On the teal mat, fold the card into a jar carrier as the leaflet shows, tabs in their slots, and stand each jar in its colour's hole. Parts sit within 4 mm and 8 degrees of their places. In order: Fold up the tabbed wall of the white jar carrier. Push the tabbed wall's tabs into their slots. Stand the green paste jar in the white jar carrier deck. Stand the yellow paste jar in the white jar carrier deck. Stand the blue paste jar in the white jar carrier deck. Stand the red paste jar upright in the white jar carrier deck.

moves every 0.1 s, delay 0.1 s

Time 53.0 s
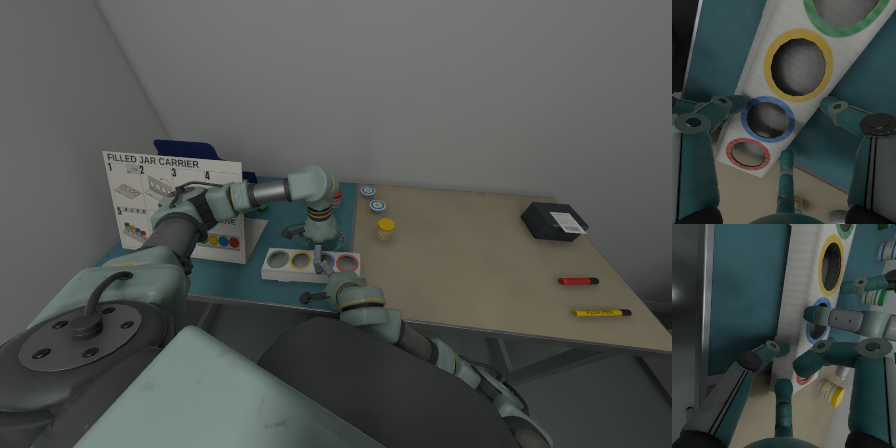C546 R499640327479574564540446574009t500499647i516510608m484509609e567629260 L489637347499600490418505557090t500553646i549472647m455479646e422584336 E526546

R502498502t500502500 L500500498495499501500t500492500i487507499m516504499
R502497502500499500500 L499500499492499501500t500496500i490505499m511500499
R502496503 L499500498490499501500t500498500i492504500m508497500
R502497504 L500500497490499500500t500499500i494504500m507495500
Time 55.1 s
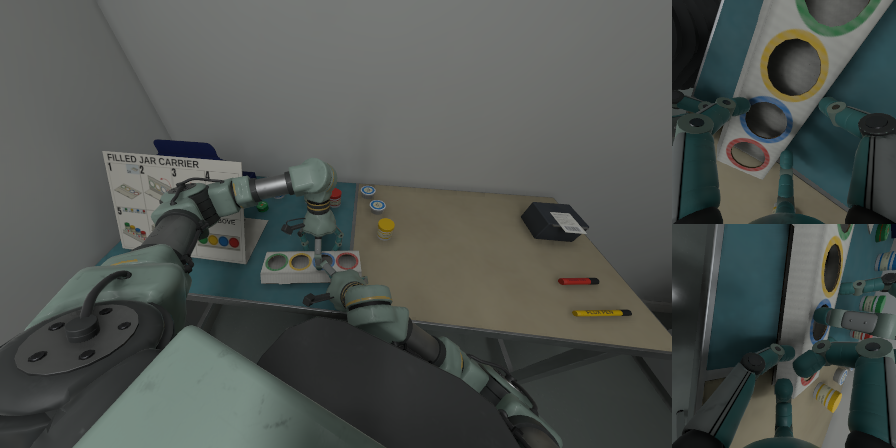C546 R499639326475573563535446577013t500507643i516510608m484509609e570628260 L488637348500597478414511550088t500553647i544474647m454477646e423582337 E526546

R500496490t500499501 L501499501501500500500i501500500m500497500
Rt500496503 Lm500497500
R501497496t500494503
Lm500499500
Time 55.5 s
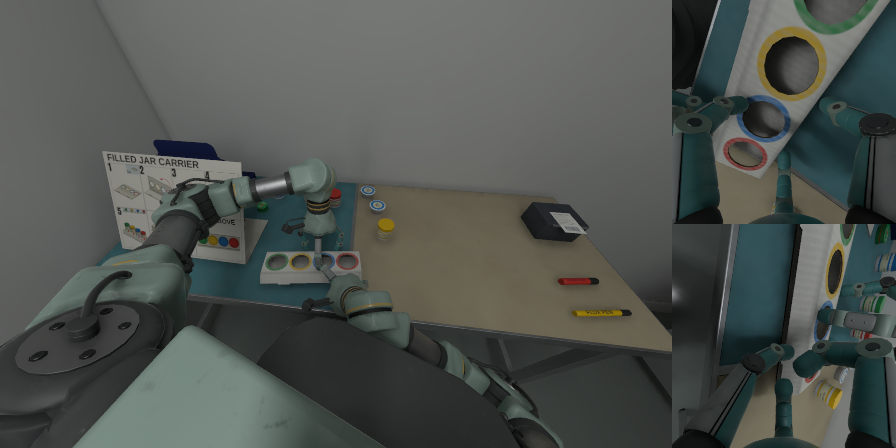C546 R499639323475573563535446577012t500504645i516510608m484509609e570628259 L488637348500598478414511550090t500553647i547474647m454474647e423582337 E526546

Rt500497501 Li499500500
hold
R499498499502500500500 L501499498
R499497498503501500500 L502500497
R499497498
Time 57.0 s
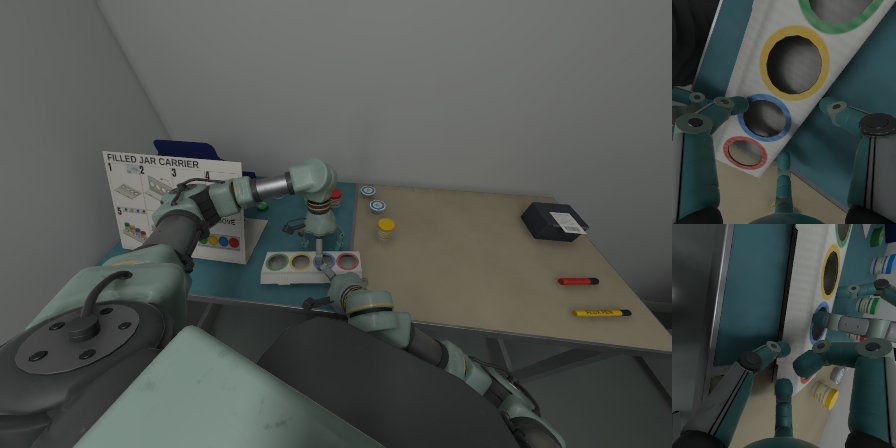C546 R499638325474572564534445576009t500500646i516510608m484509609e571628260 L489637348500597477413512548090t500553647i546473647m454474647e423583337 E526546

R501502507t500499501 L500499495499501500500
R500501507 L500500494499502500500i501501499
R500500507 L501500493
R500499507t500501500 L501500492500502500500t500499500
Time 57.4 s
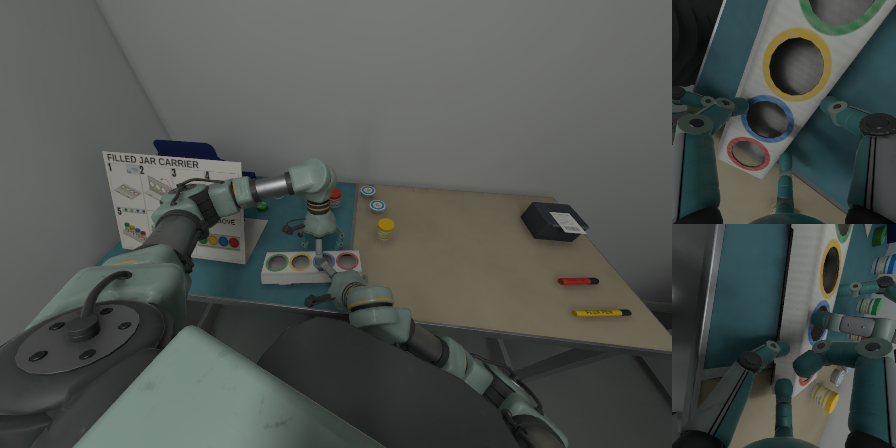C546 R499639327473572564534445576009t500499647i516510608m484509609e572627261 L489637348501597476413512548091t500554647i545473647m452475646e423583337 E526546

R500498507 L500500491500502500500i501500500m504497500
R500498506 Lt500498500
Rt500504498 L501500493t500497500m506496501
Lm509493501
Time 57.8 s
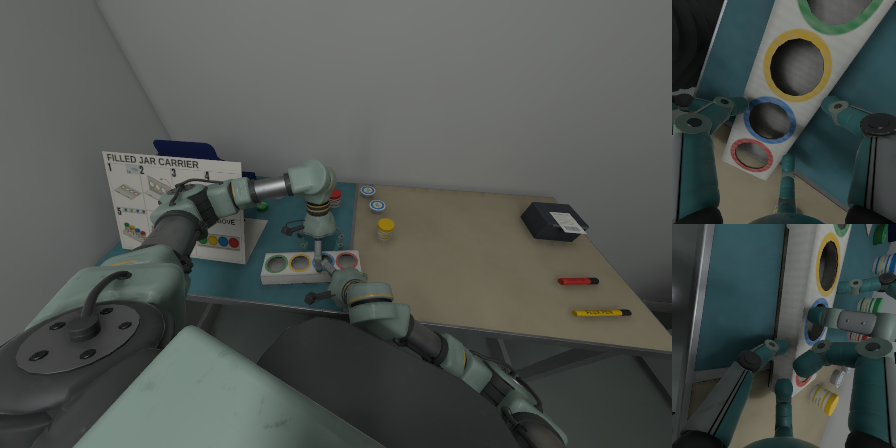C546 R499640328473573563533445577011t500497648i516510608m484509609e571626262 L488637347500597478414512550093t500555647i546474646m449478646e422583336 E526546

R500498503t500506497 L502500494499501500500m510492501
Rt500507497 Lt500496500m511492501
Rt500507496 Lm511491500
Rt500508496 Lt500496500m512491500
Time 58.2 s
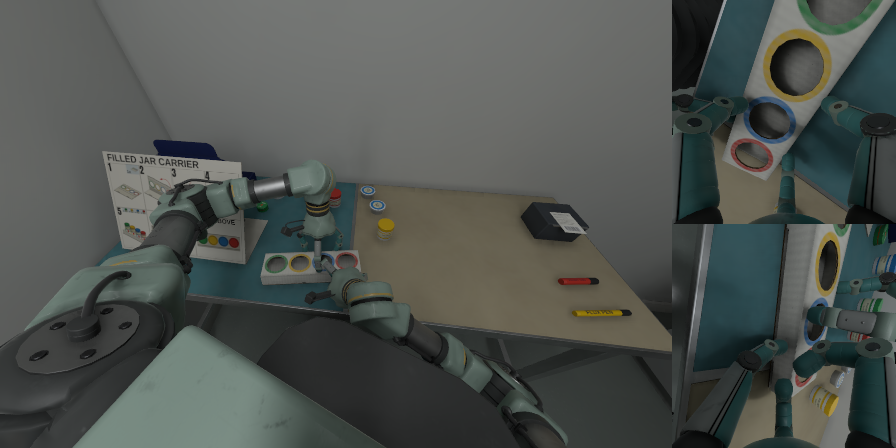C546 R499640329473573563533445577011t500497649i516510608m484509609e572626262 L488637347500598478414511550093t500555647i546474646m449478646e422583336 E526546

Rt500508496 Lt500495500m511492500
R501496504502498500500t500508496 L501501492500502499500m512492500
R502495505502496500500t500509495 L500501491501502499500m513492500
R502494506 L500501490502503499500m514491500
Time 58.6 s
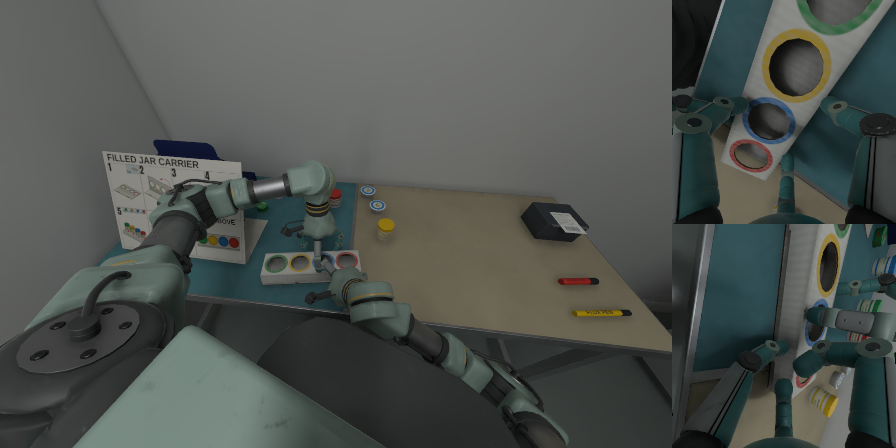C546 R499640329472572563532445577010t500498648i516510608m484509609e572626262 L488637347501598479414511550093t500554647i546474646m449477646e421583336 E526546

R502495506 L501501490502503499500
R501496507501500500500t500511494 L501502489501504499500t500496500m516491500
R501496507 L501503489501503500500
R501496507t500514493 L501503490500503500500m517490500
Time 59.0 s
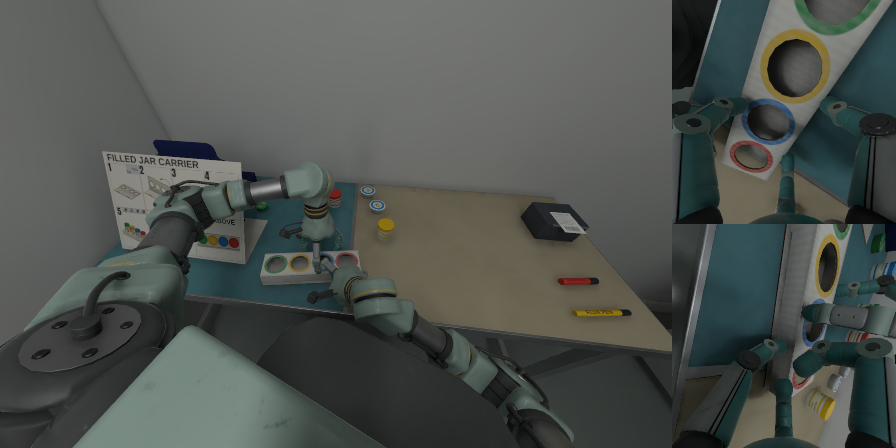C546 R500639329470573562530445578012t500496649i516510608m484509609e574625263 L488637346501599483415510551093t500553647i546473646m449477646e420583336 E526546

Rt500515492 Lm518490500
Rt500516491 Li500501501m519490500
Rt500517490 Lm520490499
Rt500518489 Lm521489499
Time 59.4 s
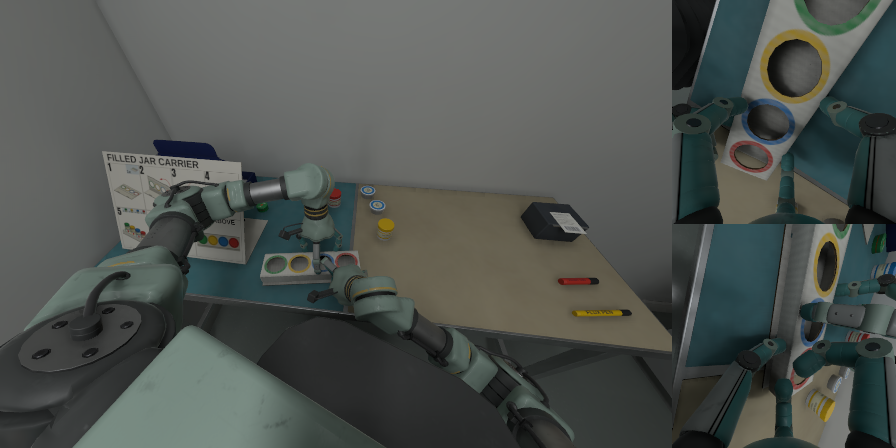C546 R500639330470573562529446579013t500494650i516510608m484509609e574625263 L488637346501599484415509551093t500553647i546473646m449477647e420583335 E526546

Rt500519489 L502502491499503500500i500502501
R500496506t500520488 L501503490m522489499
R500497506t500520488 L501503490500503500500m523488498
R500497507t500521487 L501504490501504500500
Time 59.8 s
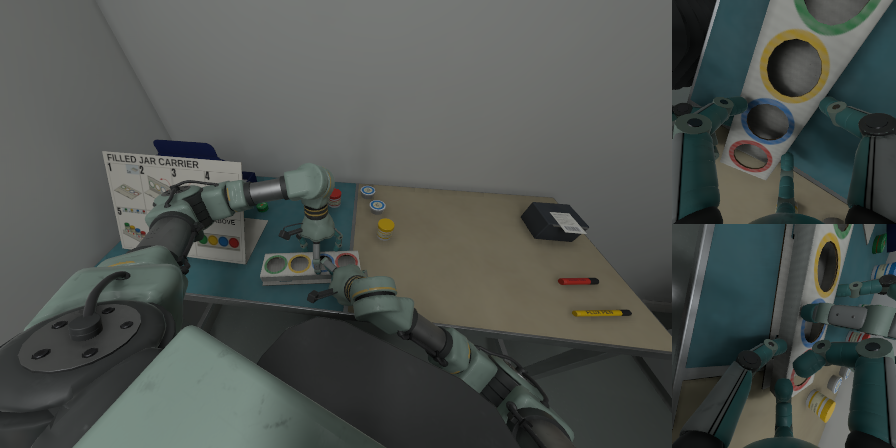C546 R499640330470573561529446579012t500496649i516510608m484509609e574625263 L488637346501599485415509551092t500553647i546473647m449476647e420583335 E526546

R501497507t500521487 L501504490m524488497
R501497507t500520486 L501504490501504500500m525488497
R501496507t500521486 Li499503500m526487497
R501496508 L501504489501504500500t500498500
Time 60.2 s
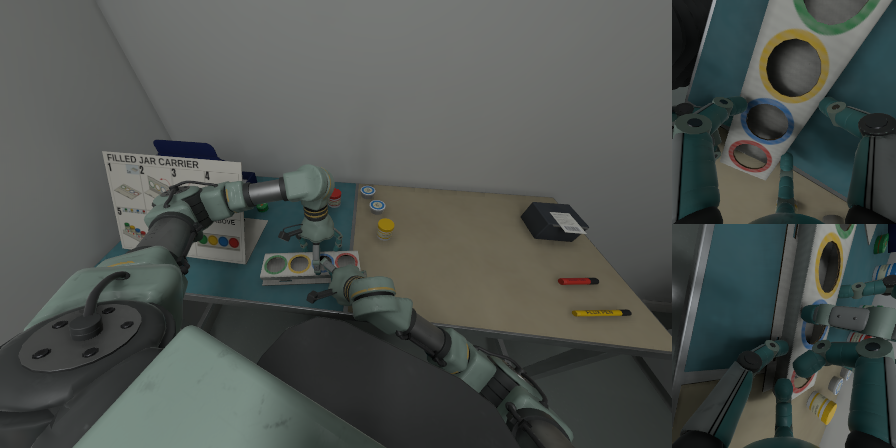C546 R499640330470573561529446579010t500498648i516510608m484509609e573625263 L487637346501599487415508552092t500552647i547472647m450476646e419583335 E526546

R502495508502502500500t500520486 L501504489501504500500i499504500m527487497
Lm528486496
Li498504500
Lt500499500m529486496
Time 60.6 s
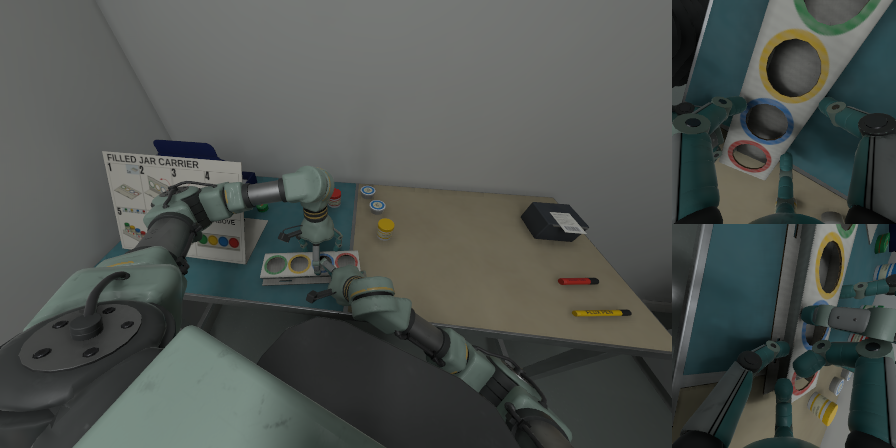C546 R499641330470573561529446579009t500499647i516510608m484509609e573625263 L487637346501599490415507552092t500552647i547472646m450475646e419583335 E526546

L501504489499505500500i498505501m530486496
Rt500519487 Li497505501
Lm531486495
Li497506501
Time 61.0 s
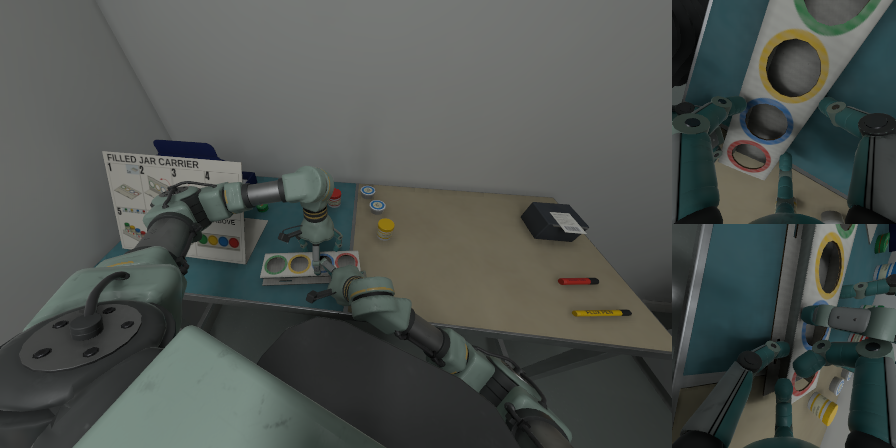C546 R499641330470573561529446579009t500500646i516510608m484509609e573625263 L487637346502599490415507552092t500552647i547472646m451474646e419583335 E526546

R503494507 L501505490t500499500i496506501m532485495
R503495506t500519488 L502505491498504501500t500501500
L502504491497504501500m533485494
R503496505502502500500t500520488 L502504492497503501500i495506501m533485494
R503496505t500519488 L501504493497503500500i494506501m533485494
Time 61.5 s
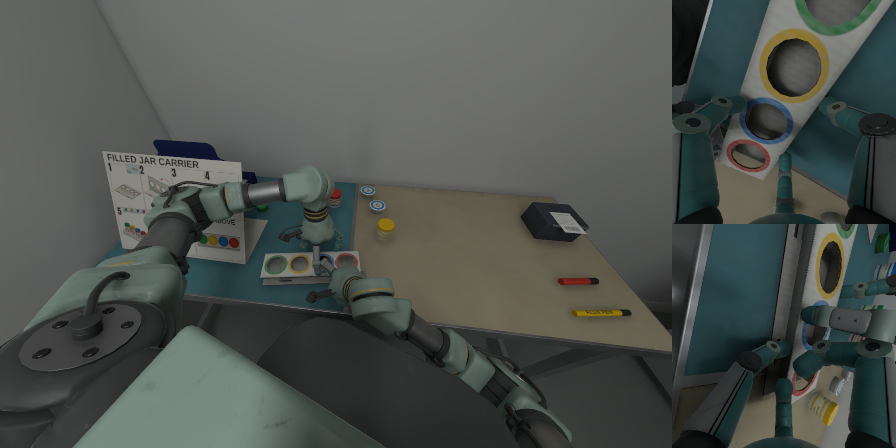C546 R499641330470573561530446579009t500500646i516510608m484509609e573625263 L488637346501599489414507551093t500553647i548473647m451474646e419583335 E526546

R503497504 L501504493498503500500m534485494
L501503493
R503496505t500516489 Li492506500m533489494
L501503492499504501500i491506500
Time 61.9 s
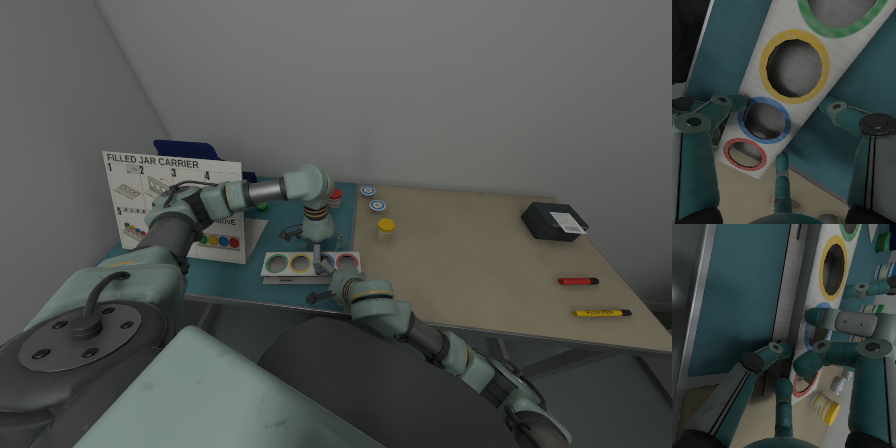C546 R499642330470573562530446578011t500503646i516510608m484509609e573626262 L488637347502599487413508549094t500553647i549473647m454470646e419583335 E526546

Rt500515490 Li490506500
Rt500514491 Lm532492494
Li490506500m532493494
Rt500513491 Li490505500
R503497505502503500500t500512492 L502503491i490505500m532494494
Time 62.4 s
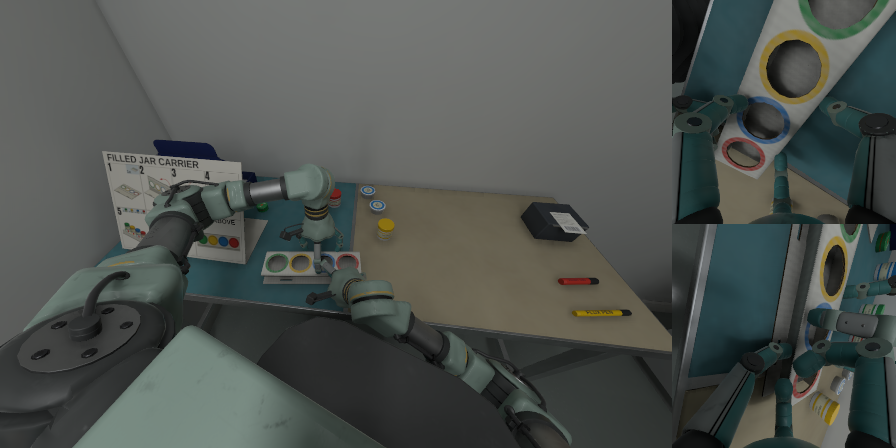C546 R499642329470573562530446578011t500503645i516510608m484509608e573626262 L488637347501599487413507549092t500553647i548474647m455469646e420583336 E526546

R502498504502505500500e496500501 L504504491i490504500m532495494
R502499503502505500500t500512492e496500501 L504504492500504501500m532496494
R502499503t500511493 L503503492500503501500
R502499503t500510493 L501503493i493501500m530496495
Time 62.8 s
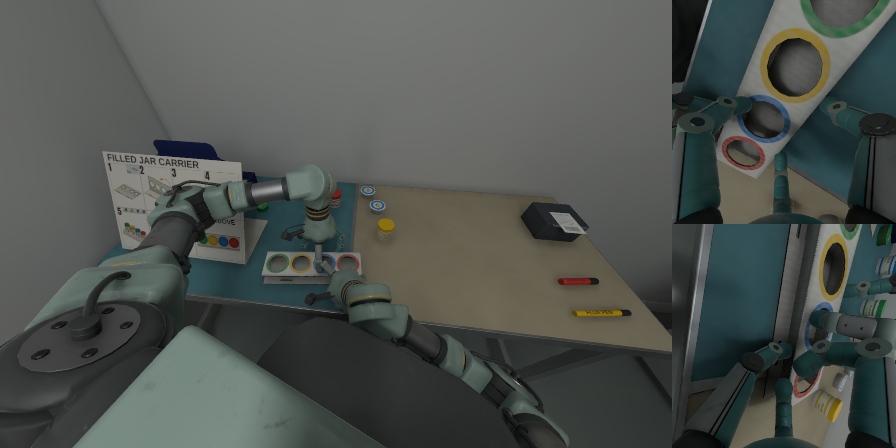C546 R499643329473572563533445577011t500503645i516510608m484509608e572627261 L489637347501599488413507549089t500553647i544477647m456469646e420583336 E526546

R502498502t500510494 L501503493500502501500m530497495
R502498501501501499500t500509495i501499500 L501503494i494500500
R502497500t500508495 L501503495501502501500i495499500
R502497499t500507496 Lm528498495
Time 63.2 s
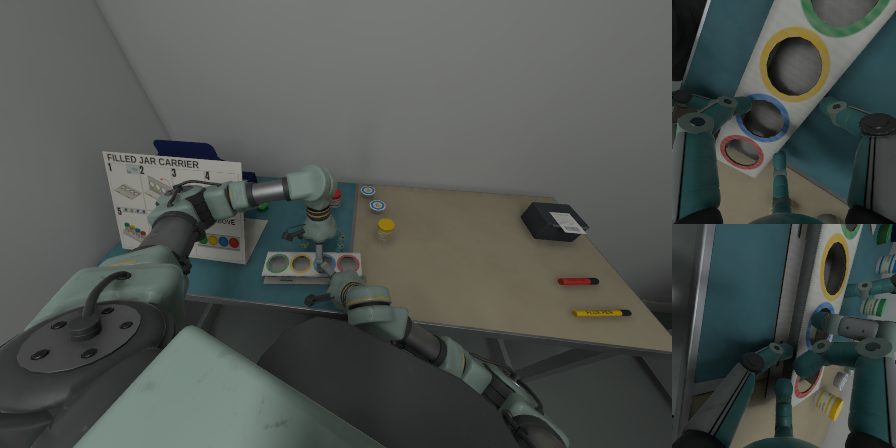C546 R499643329473572564534445576012t500504645i516509608m484509608e572627260 L489637347501599488413506548088t500553647i544476647m458468646e421583336 E526546

R502497499t500506496 L501503495501502500500i494499500m526499495
R502497499t500505497 Li493499500m524501495
R502497499t500504497 L500503495501502500500i493499500m523502496
Rt500504498i500501500 L500503495i492498500m521503496
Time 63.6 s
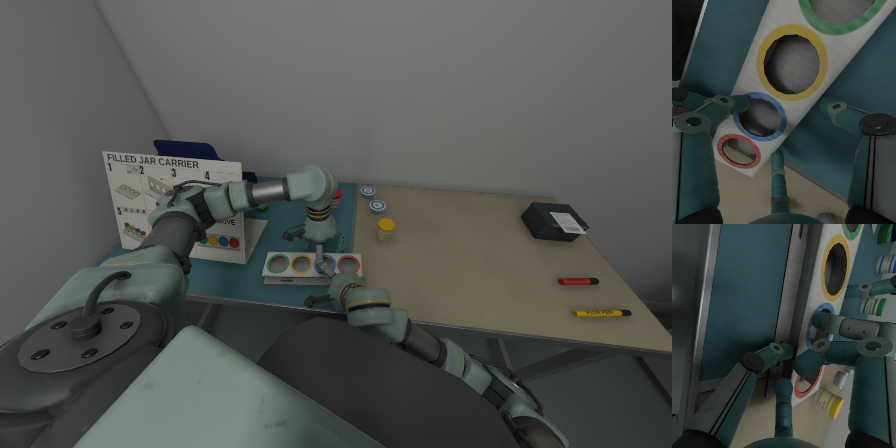C546 R499643328474572564534445576012t500504645i517509608m484509608e572628260 L489637347501599489413506548089t500553647i547475646m461467646e421583336 E526546

Rt500503498 Li492498501m520504497
L500503495501501501500i491498501m518504497
Rt500502499 Lm517505497
Rt500502499 Li490498501m516506497
Rt500501499 Lm515506498
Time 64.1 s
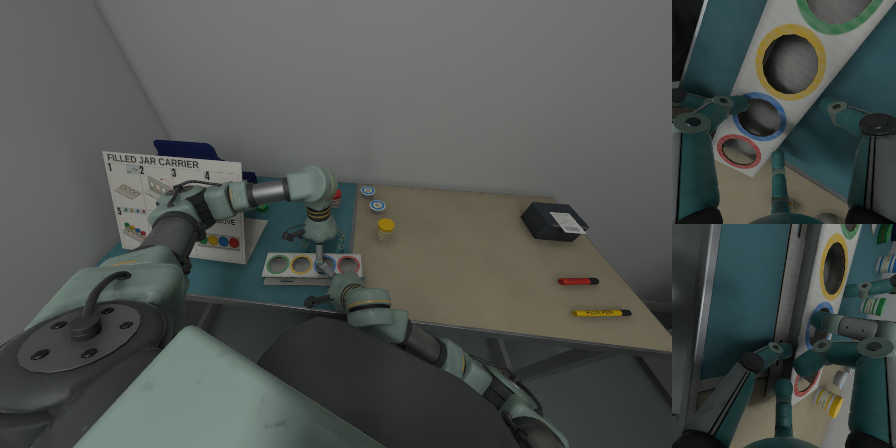C546 R499643328474572564534445576011t500503645i517510608m484509608e572628260 L489637347500599489413506549088t500553647i546474646m462469646e421583336 E526546

R501498500t500501499 Lm513504498
R502498500500501500500 L502502496500501500500m511504498
R502497499500502500500t500501500 L503502496499501501500m510504499
L503502496498502501500m509504499
R501496498t500501500 L502502496498502501500i493497501m507504499
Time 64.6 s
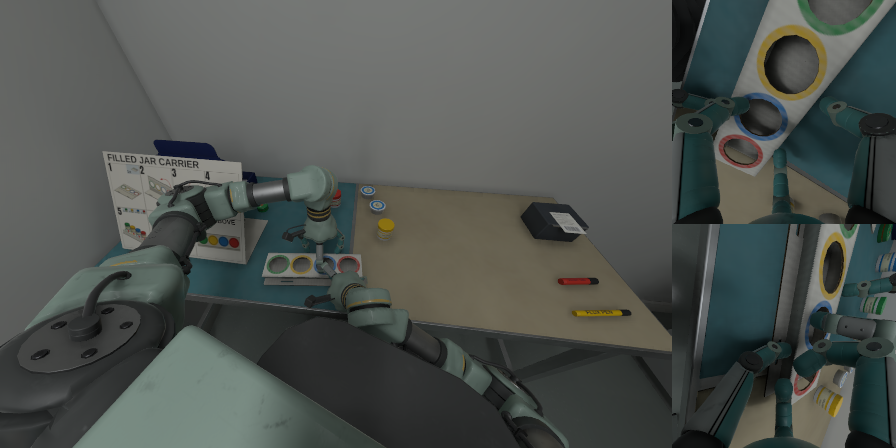C546 R500642328474572564534445576010t500501646i517510608m484509608e572628260 L489637347501599488413506549086t500553647i545474647m462472646e421583336 E526546

R501497498 Lm506504500
R501497498 L501502495i495497501m504503500
R501497498t500501499 Li496496500m503503500
R501498497 Lm503502500
